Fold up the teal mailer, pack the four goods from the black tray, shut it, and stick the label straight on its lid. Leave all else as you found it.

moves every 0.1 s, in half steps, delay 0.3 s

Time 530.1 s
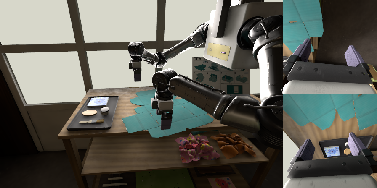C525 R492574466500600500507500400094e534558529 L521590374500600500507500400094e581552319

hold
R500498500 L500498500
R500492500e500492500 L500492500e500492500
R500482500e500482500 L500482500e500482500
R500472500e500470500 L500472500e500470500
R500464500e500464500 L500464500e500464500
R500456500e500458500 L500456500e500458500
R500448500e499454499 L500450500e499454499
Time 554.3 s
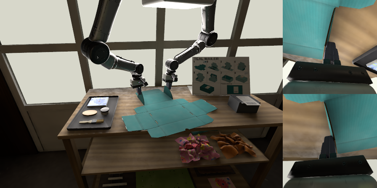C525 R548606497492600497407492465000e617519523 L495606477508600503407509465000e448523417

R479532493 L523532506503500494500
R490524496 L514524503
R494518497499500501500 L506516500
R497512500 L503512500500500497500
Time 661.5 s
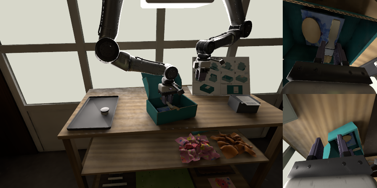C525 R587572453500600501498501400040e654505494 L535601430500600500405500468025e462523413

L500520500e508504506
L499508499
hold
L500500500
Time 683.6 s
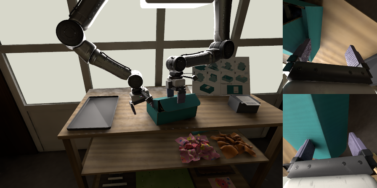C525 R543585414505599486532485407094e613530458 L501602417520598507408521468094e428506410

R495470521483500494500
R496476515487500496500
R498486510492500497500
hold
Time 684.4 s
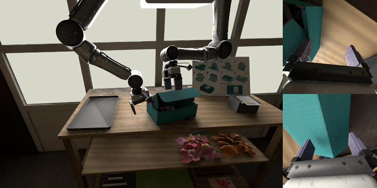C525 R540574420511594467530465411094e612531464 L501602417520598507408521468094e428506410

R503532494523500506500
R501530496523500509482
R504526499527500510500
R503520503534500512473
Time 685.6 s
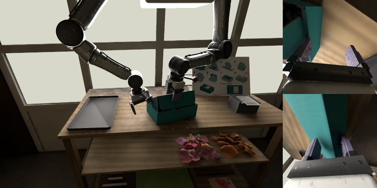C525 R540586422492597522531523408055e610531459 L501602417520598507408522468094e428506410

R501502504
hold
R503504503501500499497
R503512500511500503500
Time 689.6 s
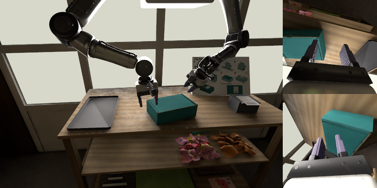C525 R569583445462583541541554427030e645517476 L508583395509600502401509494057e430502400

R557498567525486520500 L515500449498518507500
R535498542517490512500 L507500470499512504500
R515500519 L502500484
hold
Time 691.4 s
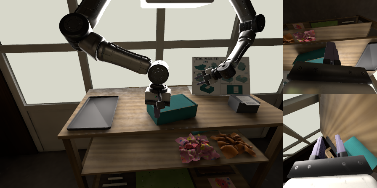C525 R590582472436553555533584457030e664499484 L515582373500600500402500521000e443503392

B500488462
B499484452
B500481444
B501478436
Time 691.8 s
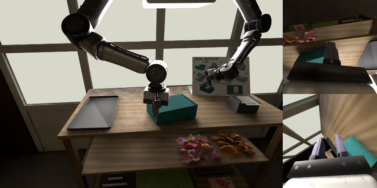C525 R594582469439553558531584455030e668499479 L513582375500600500404500527000e442503396

B502476430
R500500497 B504474425
B506472420
R501500501501500501500 B507471417
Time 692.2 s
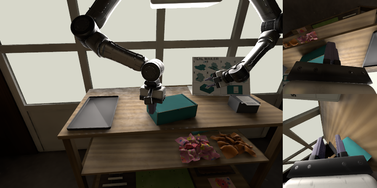C525 R605582461449553568523584451030e679499459 L510582381500600500409500543000e443503413

B508471415
B511471414
R499500501 B513472415
B514473417
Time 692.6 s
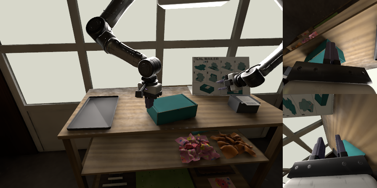C525 R619582448466553578511584447030e690499431 L508582392500600500422500562000e450503438

B515475419
B515478423
B515480428
L499500499 B515483436
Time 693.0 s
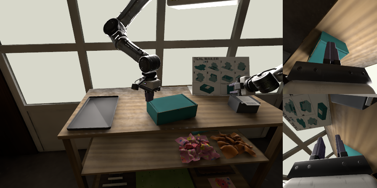C525 R630582435486553584498584446030e694500401 L509582408500600500439500579000e463503466

B514486443
B512489451
B510492459
B507494469
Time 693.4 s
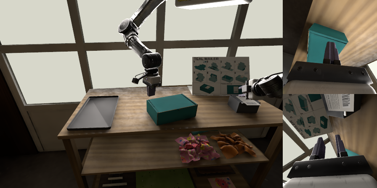C525 R636582425503553585487584448030e692500377 L512582422500600500456500590000e480503489

B505496479
B503498489
hold
hold
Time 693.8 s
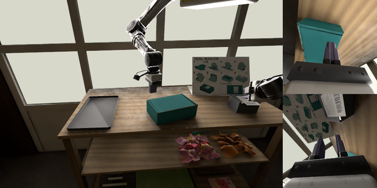C525 R638582420512553584481584450030e688500365 L515582431500600500466500594000e491503502

hold
hold
hold
R503500500501500499500
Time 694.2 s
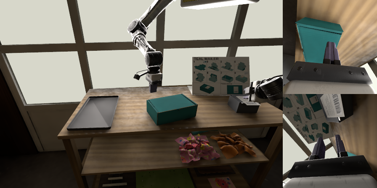C525 R638582419513553584481584450030e688500363 L515582432500600500467500594000e493503504

R516504499509496497500
R534510495520490492500
R564520491536484485500
R581524488546480481500
R572520491541480485500e491520517
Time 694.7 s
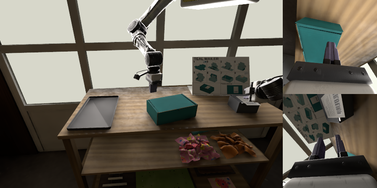C525 R639582419513551585482586452030e688500363 L515582432500600500467500594000e493503504

R548514492528486489500
R521508493514494495500
hold
hold
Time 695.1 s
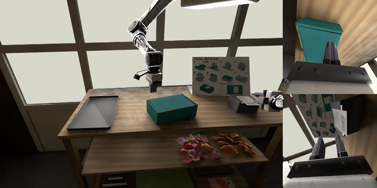C525 R654586418505524597497597476030e688502367 L515582432500600500467500594000e493503504

R500500500
R500502500
R500514503
R500530503
R497546506
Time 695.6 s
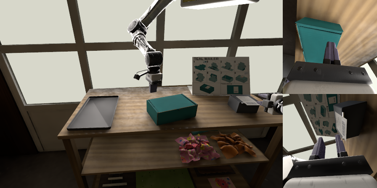C525 R656587417503518598499598482030e687503368 L515582432500600500467500594000e493503504

R498554507
R498548516
R500534523
R501516530
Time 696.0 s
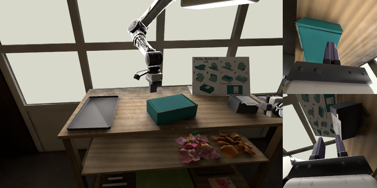C525 R656593417503518598499598482030e683508371 L515582432500600500467500594000e493503504

R504506533
R504502533
R502500528
R500500517
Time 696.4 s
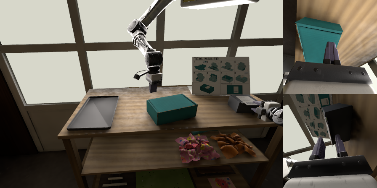C525 R656600422503518598499598482030e679513376 L515582432500600500467500594000e493503504

hold
hold
R499500499500500500470
hold
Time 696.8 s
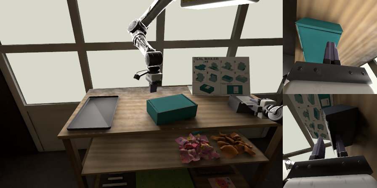C525 R656600427503518598499598482030e680514378 L515582432500600500467500594000e493503504

hold
hold
hold
hold
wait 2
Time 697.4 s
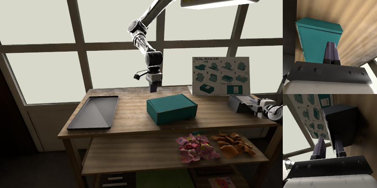C525 R656600427503518598499598482022e679514378 L515582432500600500467500594000e493503504

hold
hold
R500492500
R500482500
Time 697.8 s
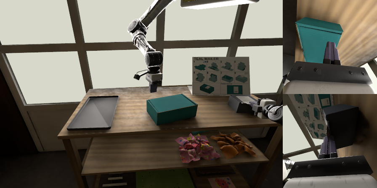C525 R656600427503518598499598482000e679514378 L515582432500600500467500594000e493503504

R501470501
R500462500
R500452497
R499442499
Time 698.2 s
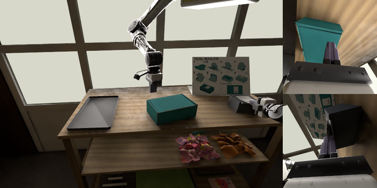C525 R656598428503518598499598482000e681513377 L515582432500600500467500594000e493503504

R490418498
R472402494501498499500e536442457
R427426493500492500500
R381464498501488501500
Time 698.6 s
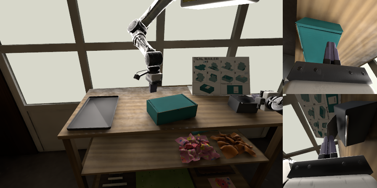C525 R656587427503518598499598482000e687506372 L515582432500600500467500594000e493503504

R349494502501486501500
R347502501503486500500
R352506499500486500500
R353506501500486500500e430556520
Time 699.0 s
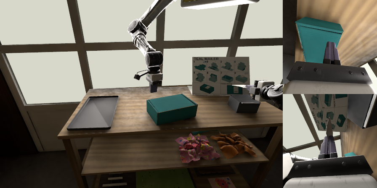C525 R639574426498518598500598482000e689500366 L515582432500600500467500594000e493503504

R350506501500484500500e423554524
R352506499500484500500e418550524
R352506496500486500500
R350508498499486501500
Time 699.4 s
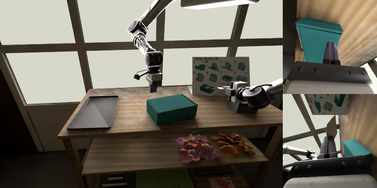C525 R608575426488518598502598482000e675511368 L515582432500600500467500594000e493503504

R350506501499486501500
R353506501500486500500
R361506498500486500500
R373506498499486499500
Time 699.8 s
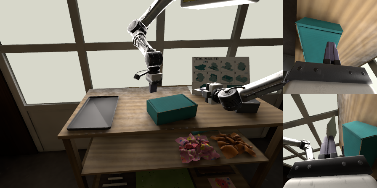C525 R577577425478518596504598483000e657521372 L515582432500600500467500594000e493503504

R405504500499490499500
R441502499500494500500
R475502500499496501500
hold
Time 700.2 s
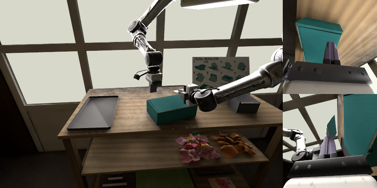C525 R549578425470518594506598483000e635526377 L515582432500600500467500594000e493503504

hold
hold
R500512500
R501528499
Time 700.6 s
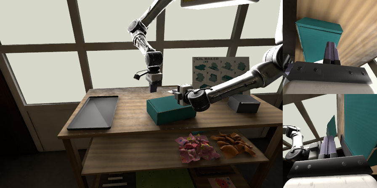C525 R544578425468518593505598483000e628526379 L515582432500600500467500594000e493503504

R501542499
R500548497
R500544497
R501538496 L501500501
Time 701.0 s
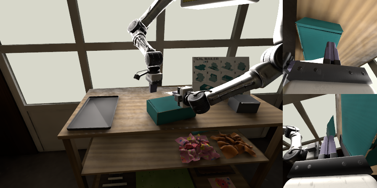C525 R544582425468518593505598483000e627526380 L515582432500600500467500594000e493503504

R502530493 L515506504
R503526492 L535512513
R503520494 L566524522
R503516497 L589532531
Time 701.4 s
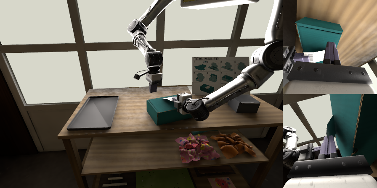C525 R545590424468518593505598483000e621527384 L515582432500600500467500594000e493503504

R501514499 L598540535e546540513
R500512497 L587544532
R501508499 L556550521
L524552507
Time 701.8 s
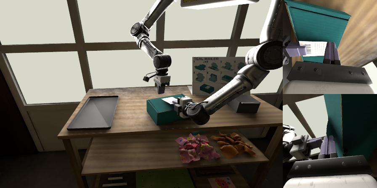C525 R545594423468518593505598483000e616527386 L529588437500600500467500594000e497507505

L504540501
R499500501500500500512 L500524500
R499498501 L499510499
R500496500
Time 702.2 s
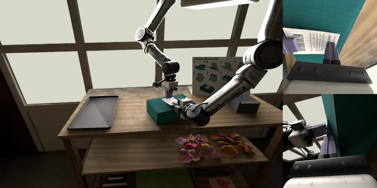C525 R545596422468518593505598483000e614526387 L539598441500600500467500594000e505513506

R500496500
R499496499e506500489
Re503500489
R501498496
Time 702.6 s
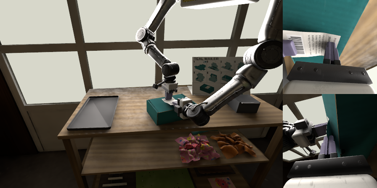C525 R545595423468518593505598483005e615526386 L539599441500600500467500594000e506514505

R504496485
R510494470500500500538
R513490456
R519482448
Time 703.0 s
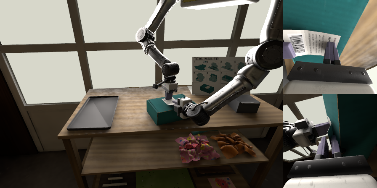C525 R545595422468518593505598483012e615526385 L539599441500600500467500594000e506514505

R531466442
R546452444
R574448473
R599452510
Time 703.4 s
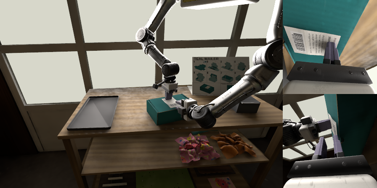C525 R548592413468518593505598483025e619526380 L539599441500600500467500594000e506514505

R611460534
R604464535
R579472527
R553480518
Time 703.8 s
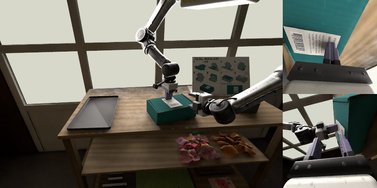C525 R564582410468519593505598482050e640523370 L539599441500600500467500594000e506514505

R525490509
hold
R500500500
hold
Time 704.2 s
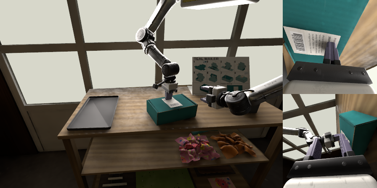C525 R579577415468518593505598483050e658519368 L539599441500600500467500594000e506514505

hold
L499492499
L500478494
L507474473
L515484452e513508465
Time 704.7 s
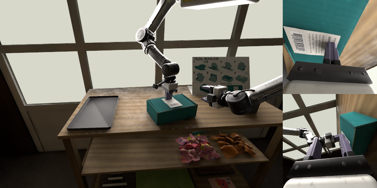C525 R579577416468518593505598483050e659518368 L539599441500600500467500594000e506514505

L518502449
L513516468
L506526486
L501526496
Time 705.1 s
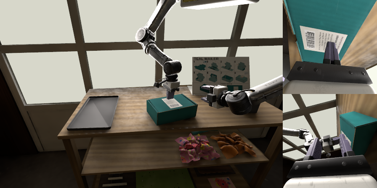C525 R579577415468518593505598483050e659518368 L541595434500600499467501594000e506514502

L501516499
L499504501
L500492500
L501476496
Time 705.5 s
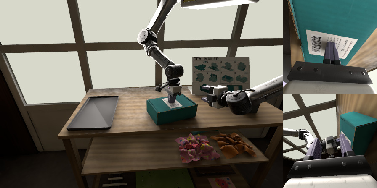C525 R579577416468518593505598483050e659518368 L542599431500600500467500594000e509516497

L507472473
L513482454
L516502451
L512518469
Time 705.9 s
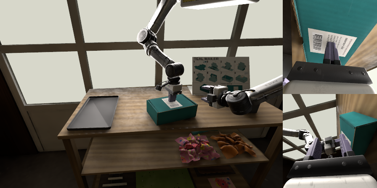C525 R579577416468518593505598483050e659518368 L543596431500600500467500594000e508516497

L504528487e521512488
L501526496
L500516500
L499504501500500500540
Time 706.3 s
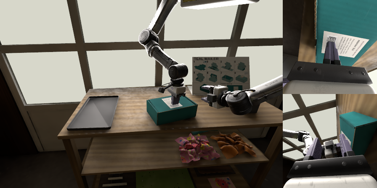C525 R579577416468518593505598483050e659518368 L545598423500600500467500594000e511517489

L500492500500500500540
L499474501500500500540
L497440500499500501540
L490414496499498501540
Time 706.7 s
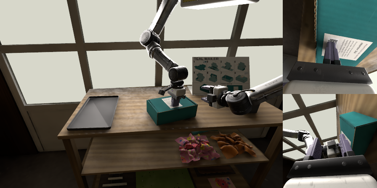C525 R579577416468518593505598483050e659518368 L545600422500600500467500594000e513518489

L466408483500488500540e453466501
L441418468501480499540e449460488
L420432458500474500538
L412444452500470500500
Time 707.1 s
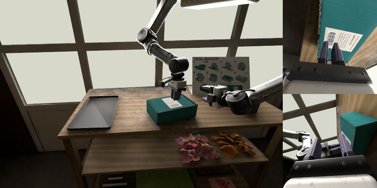C525 R579577416468518593505598483050e659518368 L544586422499600499466501594017e508515490

L410452453500470500500
L419458456500472500500e464456474
L438468468500478500500e476470481
L461480480500486500500
